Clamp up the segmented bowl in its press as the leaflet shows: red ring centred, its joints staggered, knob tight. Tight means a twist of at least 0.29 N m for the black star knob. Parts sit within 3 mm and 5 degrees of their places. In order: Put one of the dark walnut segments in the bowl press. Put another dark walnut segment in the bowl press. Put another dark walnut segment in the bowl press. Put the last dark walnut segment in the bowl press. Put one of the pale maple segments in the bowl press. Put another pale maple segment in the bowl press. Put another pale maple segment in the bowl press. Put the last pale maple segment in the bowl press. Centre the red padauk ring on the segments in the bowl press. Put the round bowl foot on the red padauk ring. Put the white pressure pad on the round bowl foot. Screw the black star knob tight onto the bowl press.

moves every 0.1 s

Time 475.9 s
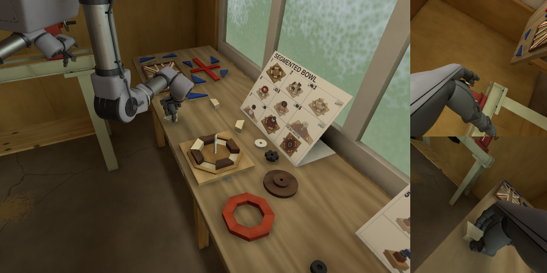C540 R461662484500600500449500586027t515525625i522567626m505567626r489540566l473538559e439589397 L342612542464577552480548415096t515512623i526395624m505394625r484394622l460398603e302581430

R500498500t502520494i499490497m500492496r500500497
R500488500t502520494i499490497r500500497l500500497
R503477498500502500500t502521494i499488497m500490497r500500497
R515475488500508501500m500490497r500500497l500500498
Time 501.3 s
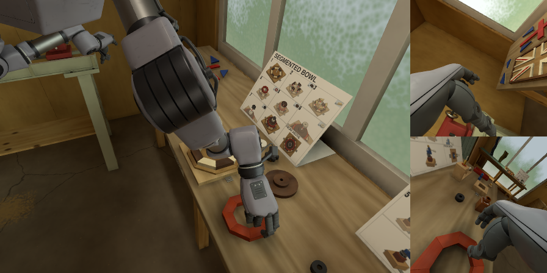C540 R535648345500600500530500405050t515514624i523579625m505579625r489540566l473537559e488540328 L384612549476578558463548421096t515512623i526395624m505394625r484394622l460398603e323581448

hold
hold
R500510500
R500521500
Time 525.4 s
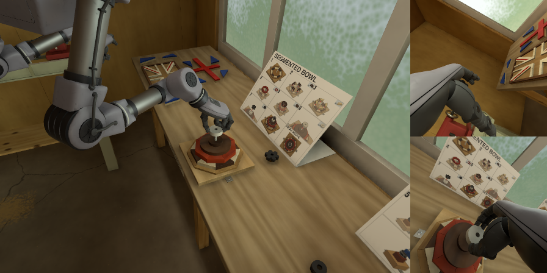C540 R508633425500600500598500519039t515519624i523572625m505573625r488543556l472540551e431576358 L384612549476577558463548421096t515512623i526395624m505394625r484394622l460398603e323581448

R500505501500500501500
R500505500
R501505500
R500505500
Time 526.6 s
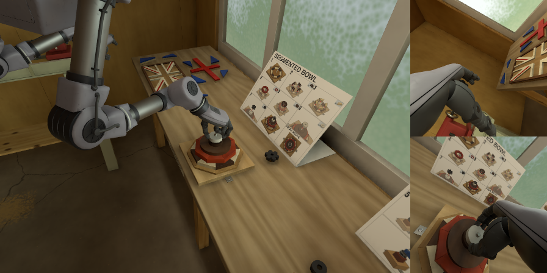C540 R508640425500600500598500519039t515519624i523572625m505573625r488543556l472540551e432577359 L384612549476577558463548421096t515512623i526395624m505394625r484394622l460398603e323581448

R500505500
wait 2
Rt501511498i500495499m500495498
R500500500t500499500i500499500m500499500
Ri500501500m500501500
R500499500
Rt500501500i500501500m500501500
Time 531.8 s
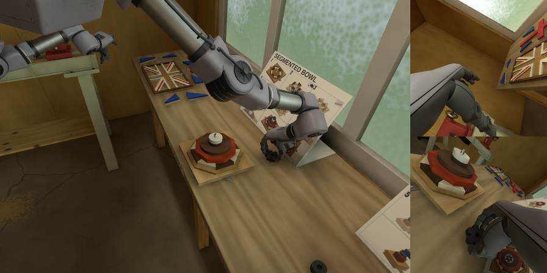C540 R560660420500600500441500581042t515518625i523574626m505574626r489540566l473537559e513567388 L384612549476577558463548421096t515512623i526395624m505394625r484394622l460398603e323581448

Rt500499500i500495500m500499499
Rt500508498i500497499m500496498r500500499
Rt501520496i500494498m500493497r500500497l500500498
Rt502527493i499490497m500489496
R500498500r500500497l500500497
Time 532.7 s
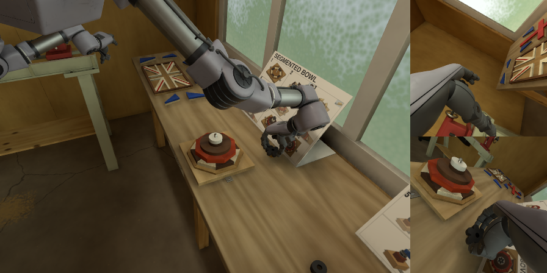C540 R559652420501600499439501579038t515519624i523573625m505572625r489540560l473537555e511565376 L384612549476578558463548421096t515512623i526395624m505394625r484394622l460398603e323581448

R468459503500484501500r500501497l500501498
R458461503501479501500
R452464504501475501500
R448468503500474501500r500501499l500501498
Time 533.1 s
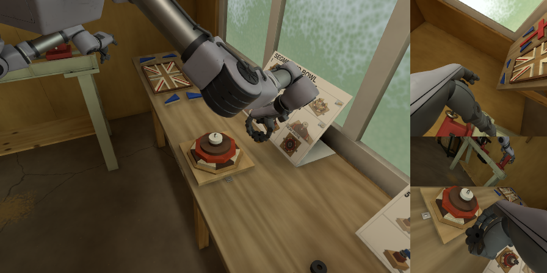C540 R543636422501600500419501559038t515519624i523572625m505572625r488541557l473538553e511556358 L384612549476578558463548421096t515512623i526395624m505394625r484394622l460398603e323581448

R446475504500473502500
R444482504500471502500
R446491505500472501500r500501499l500501499
R449497505500474501500
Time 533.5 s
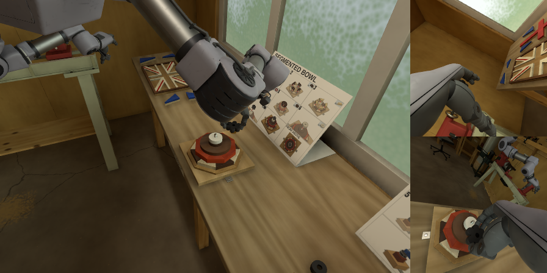C540 R519628423501600500402501522038t515519624i523572625m505572625r488542556l472539551e506557354 L384612549476577558463548421096t515512623i526395624m505394625r484394622l460398603e323581448

R462502504500480501500
R475503503500486501500
R488503501
R497501501500498500500
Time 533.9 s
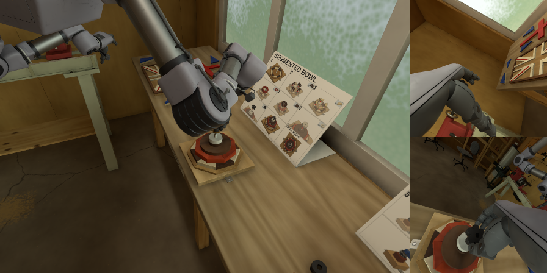C540 R507628424500600500400500501038t515519624i523572625m505572625r488543556l472540551e496568357 L384612549476577558463548421096t515512623i526395624m505394625r484394622l460398603e323581448

hold
R500500500
hold
R500502500
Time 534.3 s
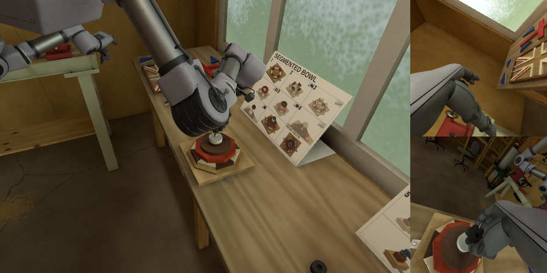C540 R507628424500600500400500500038t515519624i523572625m505572625r488543556l472540551e496568358 L384612549476577558463548421096t515512623i526395624m505394625r484394622l460398603e323581448

R500504501
R500505501
R499505500
R500505500
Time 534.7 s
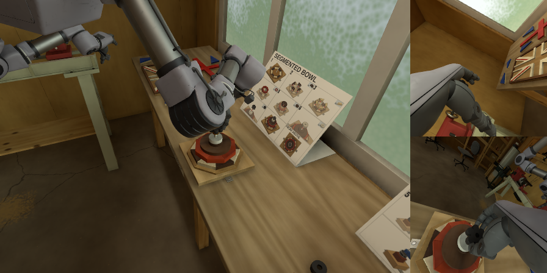C540 R507630424500600500400500500038t515519624i523572625m505572625r488543556l472540551e494570359 L384612549476577558463548421096t515512623i526395624m505394625r484394622l460398603e323581448

R500505500
R500504501
R500504500
R500505500
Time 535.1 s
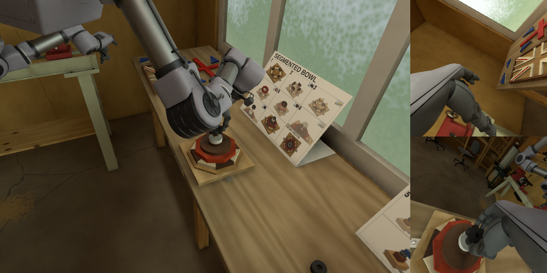C540 R507632425500600500400500500038t515519624i523572625m505572625r488543556l472540551e493571360 L384612549476577558463548421096t515512623i526395624m505394625r484394622l460398603e323581448

R500505500
hold
hold
R500502500500511500500
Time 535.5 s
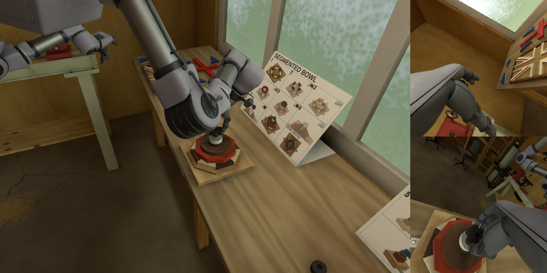C540 R507633425500600500400500500038t515519624i523573625m505572625r488543556l472540551e492572360 L384612549476577558463548421096t515512623i526395624m505394625r484394622l460398603e323581448

R501502501500525500500
R501502501500539500500
R501502501500550500500
R502502501500556500500
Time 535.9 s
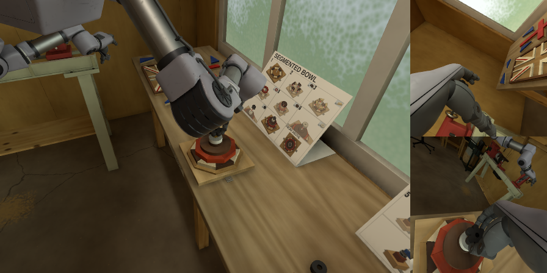C540 R507634425500600499413501550038t515519624i523572625m505572625r488543556l472540551e498558347 L384612549476578558463548421096t515512623i526395624m505394625r484394622l460398603e323581448

R502503501501558499500
R502503500501556499500
R502502500501555500500
R502502500501554500500
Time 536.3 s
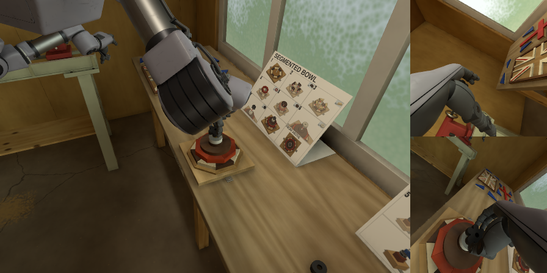C540 R508634425499600499477501597038t516519624i523572625m505572625r488543556l472540551e492548335 L384612549476578558463548421096t515512623i526395624m505394625r484394622l460398603e323581448

R502502500501554499500
R502502500500556498500
R502502499500558498500
R502502499500557499500t500526493i499488497m500488496
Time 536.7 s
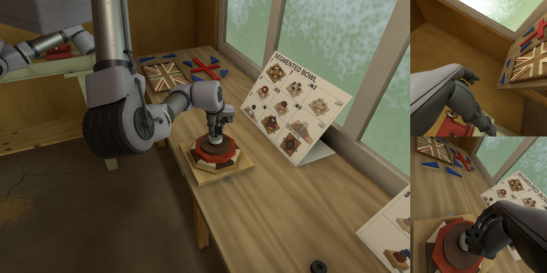C540 R508634425499600500553501585038t516519624i523572625m505571625r488543556l472540551e459563336 L384612549476577558463548421096t515512623i526395624m505394625r484394622l460398603e323581448

R502502499500558499500
R502502499500549499500
R501502499499537499500
R501502498499522499500
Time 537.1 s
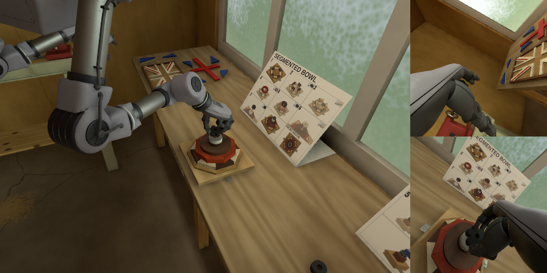C540 R509634425499600500595501531038t514518624i523571625m505571625r488543556l472540551e435575354 L384612549476577559463548421096t515512623i526395624m505394625r484394622l460398603e323581448

R501502499
hold
Rt504527493i499490498m500489497
Rt504523495i499491499m500490498
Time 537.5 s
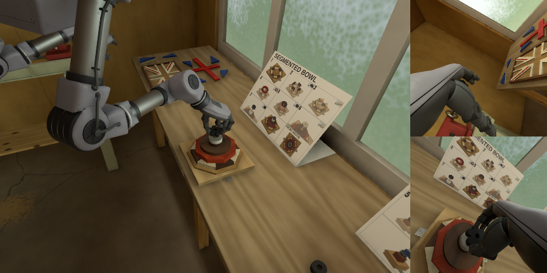C540 R509634425500600500597500524038t514518624i523571625m505571625r488543556l472540551e433576356 L384612549476577558463548421096t515512623i526395624m505394625r484394622l460398603e323581448

R503502499t501510499i500496500m500496499
R506503500t499500500i500500499m500500499
R508504501t499500500i500501500m500501500
R508504501t499502500i500502500
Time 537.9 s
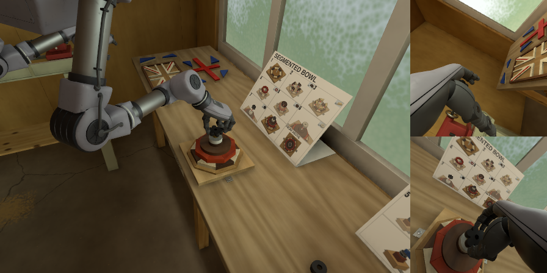C540 R510634425499600500597501524044t514512624i523571624m505571624r488543556l472540551e436577356 L384612549476577558463548421096t515512623i526395624m505394625r484394622l460398603e323581448

R507502504500498499500t499504499i500503500m500503500
R505501509500495499500t499505500i500503500m500503500
R506501514500492499500t500505500i501506500m500507500r500499502l500499502
R508501519501489499500t503505500i501509500m500510500r500499505l500499504
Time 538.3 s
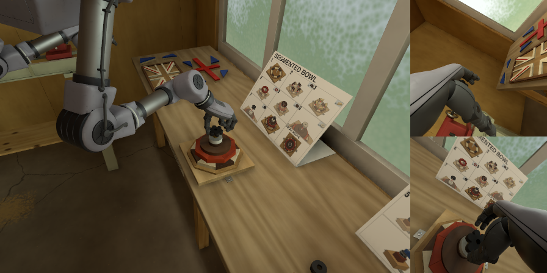C540 R512635428499600499595501530057t510503624i523575625m505575625r488543556l472540551e438578358 L384612549476577558463548421096t515512623i526395624m505394625r484394622l460398603e323581448

R512501519501488499500t505508500i501508500r500499505l501498505
R516500515501487499500t505512500m500505500r500499505l500498505
R518499508500487499500t501514500r500499505l500499504
R518499501500487499500t497513500r500499504l500500503
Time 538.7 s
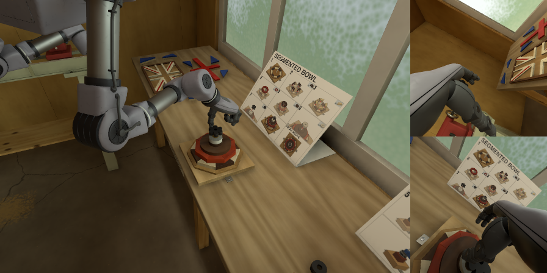C540 R516635435499600500589501545062t522506624i524583625m505584625r489541563l473537557e445580358 L384612549476577559463548421096t515512623i526395624m505394625r484394622l460398603e323581448

R515500494500486500500t495511500i500501500r500499503
R510501488500486500500t493505500l500500501
R504501485500487500500t492500500
R498501484500487500500t492496500
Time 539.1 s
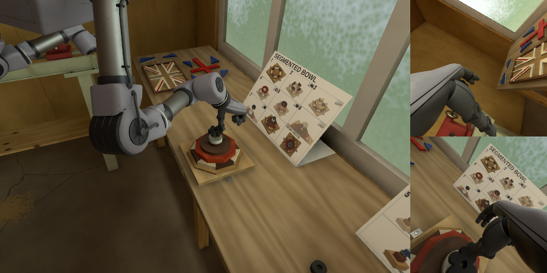C540 R521635431500600500579500561048t517521624i524584625m505584625r489540566l473537559e457574349 L385612549476578558463548421096t515512623i526395624m505394625r484394622l460398603e323581448

R491501486500487500500t494492500
R486502488500487500500t497489500
R482502493500487500500t499488501i500500501
R479502498500487501500t503487501
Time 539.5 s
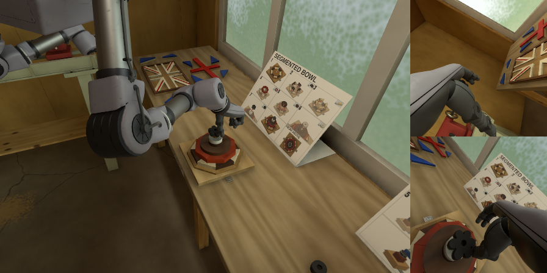C540 R517635427500600499566500575055t508514624i524584625m505584625r489540566l473537559e460568340 L385612549476578558463548421096t515512623i526395624m505394625r484394622l460398603e323581448

R478501505501488501500t505490500
R480500511501488500500t507494500
R484500516501488500500t508498500
R489500519501488501500t508502501
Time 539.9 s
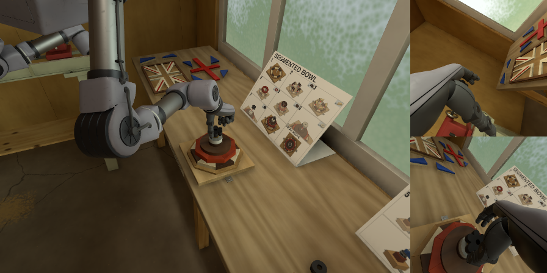C540 R508635430500600500552500585067t512502624i524584626m505584625r489540566l473537559e455569342 L384612549476577558463548421096t515512623i526395624m505394625r484394622l460398603e323581448

R496500520500488501500t506505501
R503499520500488500500t504507501
R508499516501488500500t501510501
R513499511501487500500t498513500
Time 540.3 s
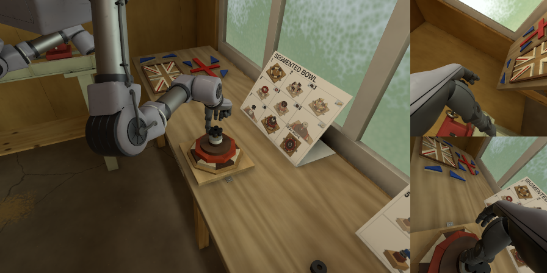C540 R508635437499600500537500593069t523500624i524584626m505584625r489540566l473537559e458573347 L384612549476577558463548421096t515512623i526395624m505394625r484394622l460398603e323581448

R516500505500486500500t497513500
R517500499500486499500t492510500
R514500491500487499500t491503500
R509501484500487500500t490497500
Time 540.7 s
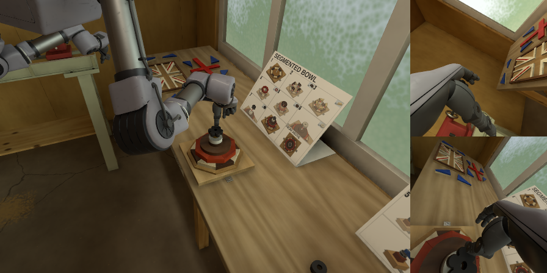C540 R513635439500600500519500598049t522520624i524584626m505584625r489540566l473537559e472569345 L384612549476577558463548421096t515512623i526395624m505394625r484394622l460398603e323581448

R502502481499487500500t489492500
R497503480499487500500t491488500
R489503482500487501500t495485500
R484502483500487501500t500486500
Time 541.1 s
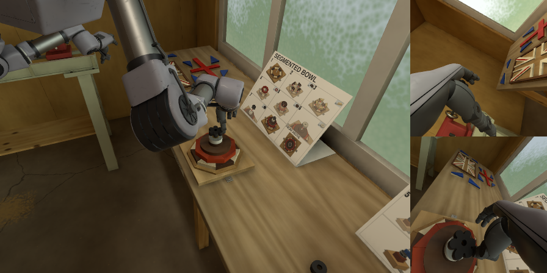C540 R513635432500600500500500600054t507515623i524584626m505584625r489540566l473537559e482560338 L385612549476578558463548421096t515512623i526395624m505394625r484394622l460398603e323581448

R480501489500488501500t502489500
R478501496500488501500t505493501
R479501503500488501500t507497501
R481501507500488500500t509501501
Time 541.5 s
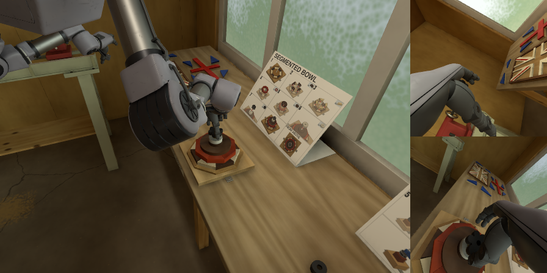C540 R505636429500600500482500598069t509500623i524584626m505584625r489540566l473537559e481558336 L385612549476578558463548421096t515512623i526395624m505394625r484394622l460398603e323581448

R485500512500488500500t508506501
R489500516500488501500t506509501
R497499518501488501500t503511501
R503499517501487500500t499513501
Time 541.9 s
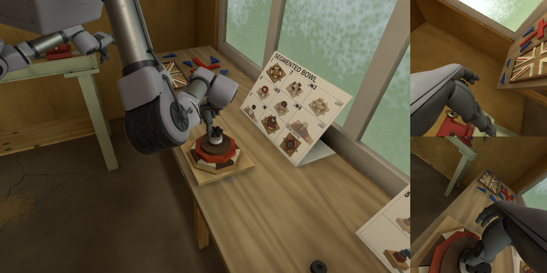C540 R499636434499600499465500594070t523499624i524584626m505584625r489540566l473537559e478565342 L384612549476577558463548421096t515512623i526395624m505394625r484394622l460398603e323581448

R510499514501487499500t497514500
R516500511501486499500t493512500
R519500502500486500500t491505500
R518500494499487500500t490497500
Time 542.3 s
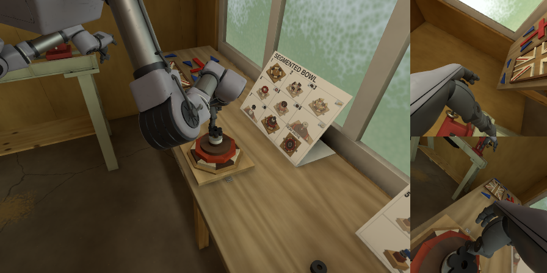C540 R503635438500600500449499586047t522522624i524584626m505584625r489540566l473537559e484568348 L384612549476577559463548421096t515512623i526395624m505394625r484394622l460398603e323581448

R514501487499487500500t489491500
R510502482500487500500t491486500
R504502478500487500500t495483500
R498502476499487500500t500483500
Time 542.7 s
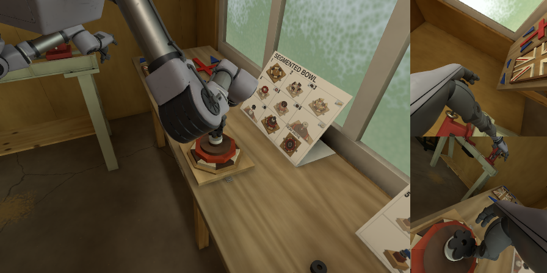C540 R507635433500600501434500575054t507515623i524584626m505584625r489540566l473537559e492562347 L385612549476577558463548421096t515512623i526395624m505394625r484394622l460398603e323581448

R491502478499488501500t502488500
R486501483500488501500t505494500
R483501488500488500500t507498501
R481501493499488500500t509501501
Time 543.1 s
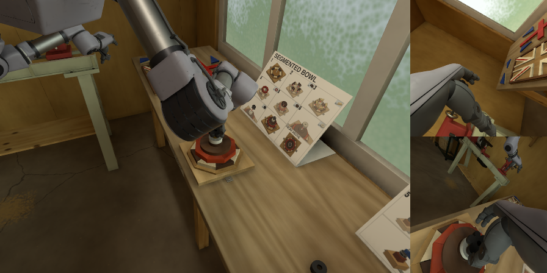C540 R502636426500600500421500561068t509501623i524584626m505584625r489540566l473537559e493559344 L385612549476578558463548421096t515512623i526395624m505394625r484394622l460398603e323581448

R480501500499488501500t508505501
R482501506500488501500t506508501
R487500511500488500500t502510501
R492500515500488500500t498512500
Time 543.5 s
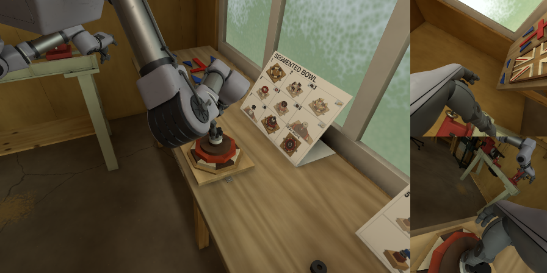C540 R496636425500600499413500548069t521500624i524584626m505584625r489540566l473537559e485567348 L384612549476578558463548421096t515512623i526395624m505394625r484394622l460398603e323581448

R499499517501488500500t497513500
R506499518501487500500t493510500
R514500513500487500500t491503500
R518501507500486500500t490495500
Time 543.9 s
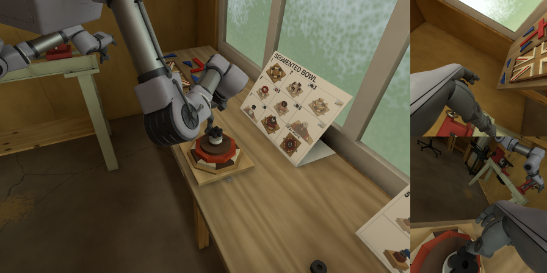C540 R495636431499600500405499531046t522523624i524584626m505584625r489540566l473537559e482575358 L384612549476577559463548421096t515512623i526395624m505394625r484394622l460398603e323581448

R520501499500486499500t488489500
R520501492500487499500t491484501
R517501485499488500500t495483501
R513501480499488500500t500484500
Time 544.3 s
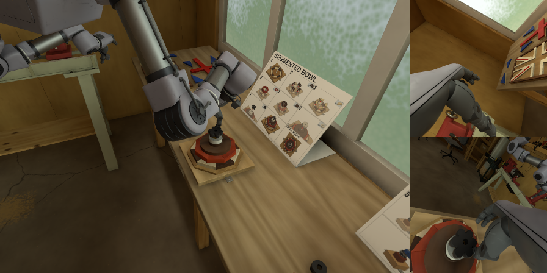C540 R502636430500600501401500512056t506513624i524584626m505584625r489540566l473537559e486576362 L384612549476577559463548421096t515512623i526395624m505394625r484394622l460398603e323581448

R508501481499490500500t503490500
R504501485499493500500t506494500
R506500493499496500500t508498501
R511498499t509502501
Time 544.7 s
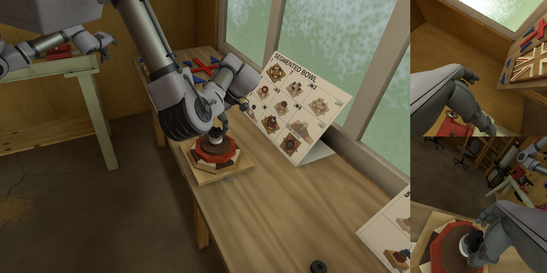C540 R505636424500600500400500500068t510501624i524584626m505584625r489540566l473537559e489574360 L384612549476577558463548421096t515512623i526395624m505394625r484394622l460398603e323581448

R510498503t507505501
Rt502506500
Rt499506500
hold
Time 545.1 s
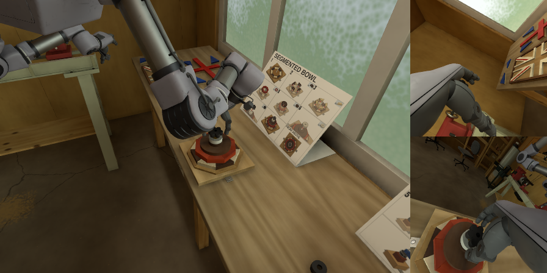C540 R507636424500600500400500500061t516508624i524584626m505584625r489540566l473537559e491573362 L384612549476577558463548421096t515512623i526395624m505394625r484394622l460398603e323581448

Rt499501500m500499500
Rt500504500i500497499m500496500
Rt500507500i499493499m500492500
R501499500t500510500i499491500m500490500
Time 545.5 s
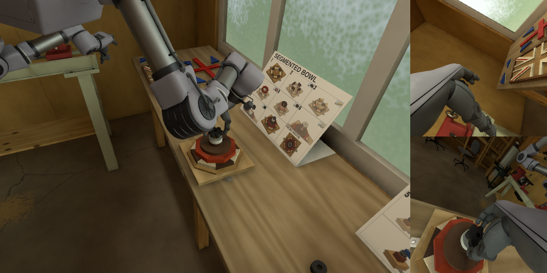C540 R507636424500600500400500501052t515512624i523579625m505578625r489540566l473537559e490573362 L384612549476577558463548421096t515512623i526395624m505394625r484394622l460398603e323581448

Rt500499500i499490500m500489500
Rt500498500i499489500m500489500
Ri499489500m500501500
Rt501513499i500498499m500496498
